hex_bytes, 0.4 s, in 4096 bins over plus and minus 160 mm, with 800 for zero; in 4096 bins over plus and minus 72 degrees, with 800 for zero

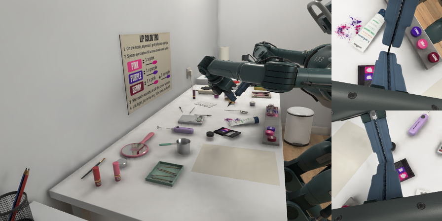R 309 270 985, -68 65 -34, -43 1 90, 2. L 281 289 971, 59 75 29, 44 0 -90, 2. Base. Camera 458, -2 32 95, 100 5 0

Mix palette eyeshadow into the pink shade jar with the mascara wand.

800800800800800800FFF800800800800800800DF6800800800
